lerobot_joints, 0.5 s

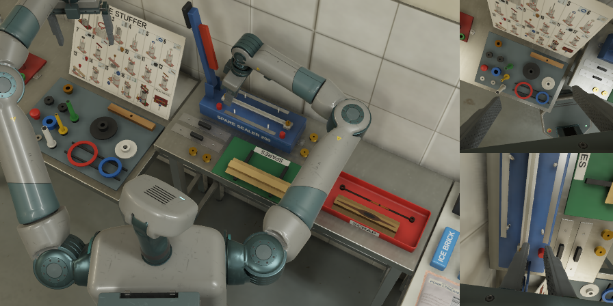R joints 98 37 -86 93 -83 85 -4, 672 -165 934, 11 19 -97, -87 50 0, 27. L joints 135 20 -125 56 -47 102 -153, 681 231 1192, 0 0 -100, 0 -100 0, 128. Torso joints 571. Base. Camera -488 -181 2447, 53 1 -85, 0 -100 -2
{"right_j1.pos": 97.7, "right_j2.pos": 37.3, "right_j3.pos": -86.0, "right_j4.pos": 93.2, "right_j5.pos": -83.0, "right_j6.pos": 85.3, "right_j7.pos": -3.6, "right_grip.pos": 21, "left_j1.pos": 135.0, "left_j2.pos": 19.6, "left_j3.pos": -125.0, "left_j4.pos": 55.6, "left_j5.pos": -47.1, "left_j6.pos": 101.5, "left_j7.pos": -152.8, "left_grip.pos": 100, "t1.pos": 570.7, "forward.pos": 0.0, "left.pos": 0.0, "turn_left.pos": 0.0}

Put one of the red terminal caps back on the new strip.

{"right_j1.pos": 95.0, "right_j2.pos": 37.7, "right_j3.pos": -84.0, "right_j4.pos": 96.4, "right_j5.pos": -84.9, "right_j6.pos": 78.5, "right_j7.pos": -0.9, "right_grip.pos": 21, "left_j1.pos": 135.0, "left_j2.pos": 19.6, "left_j3.pos": -125.0, "left_j4.pos": 55.7, "left_j5.pos": -47.1, "left_j6.pos": 101.5, "left_j7.pos": -152.8, "left_grip.pos": 100, "t1.pos": 570.7, "forward.pos": -0.1, "left.pos": 0.0, "turn_left.pos": 0.0}
